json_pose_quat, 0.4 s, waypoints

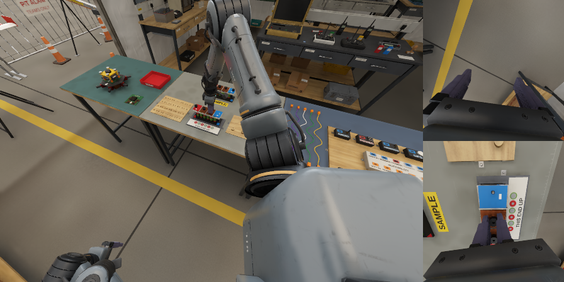R 223 -733 100, -1 0 -100, 17 99 0, 18. L 534 30 20, 0 0 -100, 0 100 0, 94. Base. Head -85 55. Camera 166 -72 715, 5 -57 -82, -100 -8 0
{"right": {"position": [0.223, -0.733, 0.100], "rotation": [0.004, -0.085, -0.996, 0.000], "gripper": 0.018}, "left": {"position": [0.534, 0.030, 0.020], "rotation": [0.000, 0.000, 1.000, 0.000], "gripper": 0.094}, "base": [0.000, 0.000, 0.000], "head": [-1.490, 0.964]}

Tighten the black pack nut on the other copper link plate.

{"right": {"rotation": [0.001, -0.192, -0.981, 0.000], "gripper": 0.000}, "left": {"position": [0.533, 0.030, 0.020]}, "head": [-1.488, 0.964]}
